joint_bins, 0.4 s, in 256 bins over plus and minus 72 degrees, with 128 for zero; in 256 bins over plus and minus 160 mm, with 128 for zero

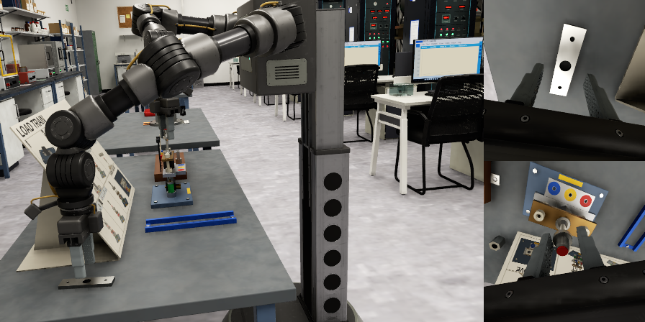R joints 100 -3 -108 110 -69 4 169, 400 5 970, 0 0 -100, -54 84 0, 33. L joints 79 40 -121 45 -55 19 -83, 576 538 806, 0 1 -100, -11 -99 -1, 55. Torso joints 793. Base. Camera 351 1436 1242, -13 -96 -25, -99 14 -5

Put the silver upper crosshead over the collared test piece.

130 128 125 129 132 129 74 77 123 124 127 119 132 132 127 127 128 128 128 128
